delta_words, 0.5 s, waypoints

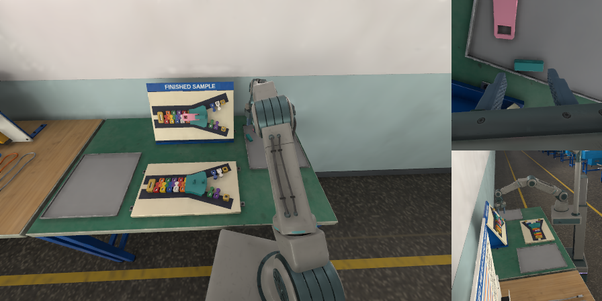R 144 583 684, 0 100 -1, 48 0 -88, 56. Base. Head 12 49. Camera 668, 0 75 66, 100 0 0

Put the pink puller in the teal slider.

R right 49 down 38 away 59 tipaway 1 cw 12 B500500500
